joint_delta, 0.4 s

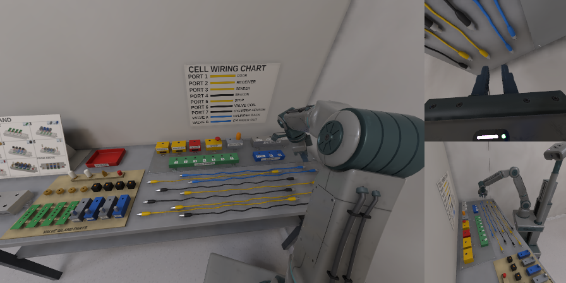R joints 6 22 7 96 -41 66 -62, 571 -123 128, 5 -56 -83, 98 -11 13, 20. Torso joints 373. Base. Head 14 37. Camera 7 172 579, 77 20 -61, 25 -97 0

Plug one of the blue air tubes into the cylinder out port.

R470532512507408459432500 B500500500 E500500
